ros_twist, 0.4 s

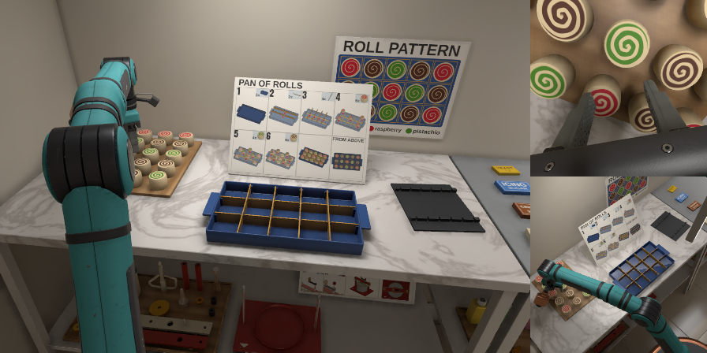R 860 260 77, 0 0 -100, -83 -56 0, 55. Base. Camera -149 -205 599, 85 4 -52, 6 -100 2

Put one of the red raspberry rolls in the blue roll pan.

twist: {linear: {x: 0.024, y: 0.046, z: -0.002}, angular: {x: -0.01, y: 0.01, z: 0.21}}
gripper: {position: 0.055}
cmd_vel: {linear: {x: 0.000, y: 0.000}, angular: {z: 0.000}}
